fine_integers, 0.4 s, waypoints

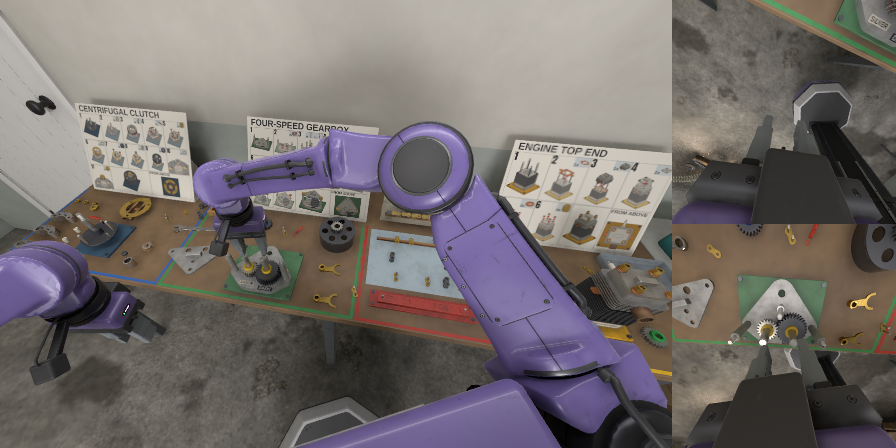R 511 90 148, 4 -1 -100, -17 -99 0, 40. L 364 308 150, 0 0 -100, -23 -97 0, 32. Base. Camera 125 -16 634, 64 -16 -75, -24 -97 0
51085,9018,14774,31277,-2669,641,3974,36382,30809,15013,-31161,3685,52,3201,0,0,0

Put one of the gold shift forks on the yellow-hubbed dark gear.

46183,-6775,14523,31164,-3316,363,3974,38763,14235,12343,-31357,2494,-36,3201,1,1,-3
